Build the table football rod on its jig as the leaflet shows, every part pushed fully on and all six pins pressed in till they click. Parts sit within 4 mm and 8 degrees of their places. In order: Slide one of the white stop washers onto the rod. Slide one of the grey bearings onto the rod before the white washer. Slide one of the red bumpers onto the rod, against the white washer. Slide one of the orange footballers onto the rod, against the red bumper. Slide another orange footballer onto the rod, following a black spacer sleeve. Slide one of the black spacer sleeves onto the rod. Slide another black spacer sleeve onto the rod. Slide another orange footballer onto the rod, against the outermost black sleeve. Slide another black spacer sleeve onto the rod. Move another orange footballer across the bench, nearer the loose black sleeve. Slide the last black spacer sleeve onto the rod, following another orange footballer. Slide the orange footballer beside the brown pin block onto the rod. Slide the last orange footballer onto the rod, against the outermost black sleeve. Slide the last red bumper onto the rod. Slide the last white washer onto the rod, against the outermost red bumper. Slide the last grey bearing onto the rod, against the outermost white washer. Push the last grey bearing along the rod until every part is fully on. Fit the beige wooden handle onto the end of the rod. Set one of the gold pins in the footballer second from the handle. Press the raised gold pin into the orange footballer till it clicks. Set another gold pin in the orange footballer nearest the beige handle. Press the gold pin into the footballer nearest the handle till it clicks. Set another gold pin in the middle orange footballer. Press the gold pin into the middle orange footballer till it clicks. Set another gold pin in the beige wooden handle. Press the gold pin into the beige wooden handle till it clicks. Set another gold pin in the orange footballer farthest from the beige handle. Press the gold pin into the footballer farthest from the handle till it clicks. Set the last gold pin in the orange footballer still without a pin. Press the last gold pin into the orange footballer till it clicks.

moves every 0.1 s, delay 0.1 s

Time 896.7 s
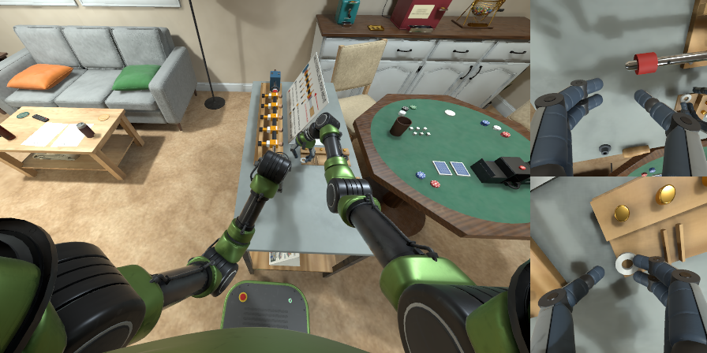C555 R549685408503600499595497470036t500473645i512526647m488526646e562621317 L516659355506599511522488597040t500529646i512472646m488472647e467654273

R505509497
R501508498
R500504499500500499500
R500501498
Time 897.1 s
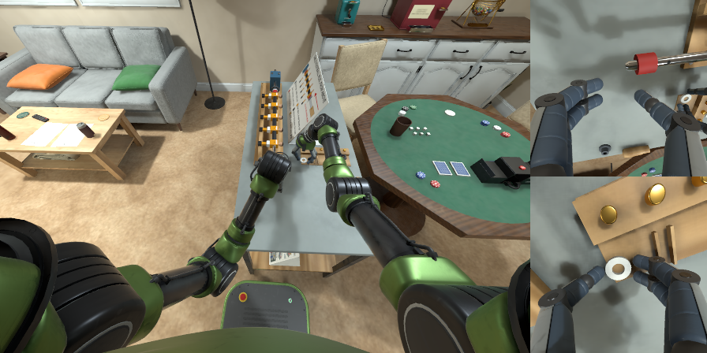C555 R551688408509600498595491470036t500473645i512526646m488526646e561620318 L516659355506599511522488597040t500529646i512472646m488472647e467654273

hold
hold
hold
Rt500505500i500495500m500496500
hold
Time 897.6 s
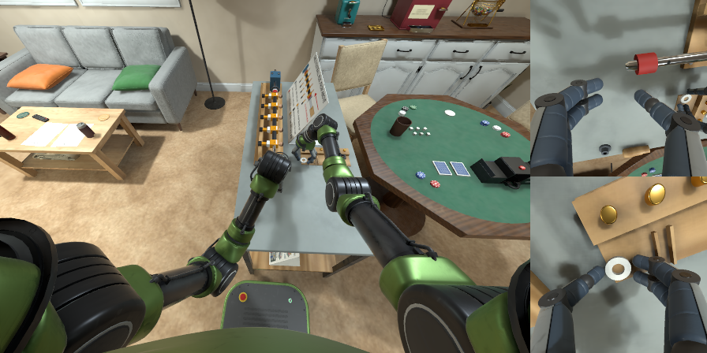C555 R551688408510600497595490470036t500473645i512526646m488526646e561620318 L516659355506599511522488597040t500529646i512472646m488472647e467654273

Rm500496500
Rt500505500i500495500m500496500
Ri500495500m500496500
Rt500499500i500495500m500496500
